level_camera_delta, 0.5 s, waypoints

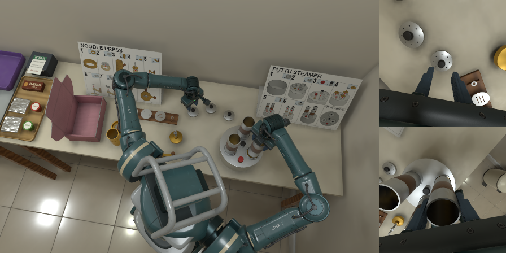R 290 1136 387, 0 100 0, 65 0 -76, 53. L 7 1310 649, 1 100 0, -75 0 -66, 36. Base. Camera 1395, 0 93 38, 100 0 0

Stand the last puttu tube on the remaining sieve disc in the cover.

R497510499501500500490 L500500500 B499500500
